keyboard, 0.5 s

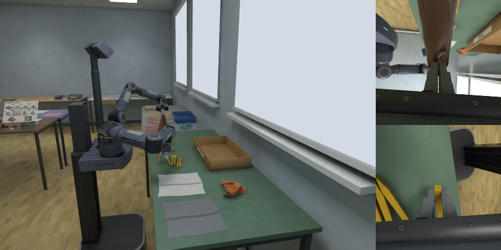R -205 635 1505, -34 94 -2, -94 -34 -5, 11. L -220 412 1979, 16 51 -85, 98 0 19, 2. Base. Camera 688, 0 25 97, 100 0 0

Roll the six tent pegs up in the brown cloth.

R> d16 f7 s26 q5 j7 x11 L> d17 r55 s45 k4 l1 x2
